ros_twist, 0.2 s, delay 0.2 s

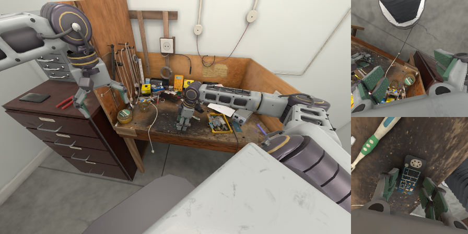R 491 -380 781, 13 17 -98, -81 58 0, 62. L 505 -54 1061, 0 0 -100, 0 100 0, 112. Camera 92 -50 1343, 58 -41 -70, -58 -81 0

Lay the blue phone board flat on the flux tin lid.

right_twist: {linear: {x: 0.000, y: 0.000, z: 0.003}, angular: {x: 0.00, y: 0.00, z: 0.00}}
right_gripper: {position: 0.037}
left_twist: {linear: {x: 0.000, y: 0.000, z: 0.000}, angular: {x: 0.00, y: 0.00, z: 0.00}}
left_gripper: {position: 0.112}
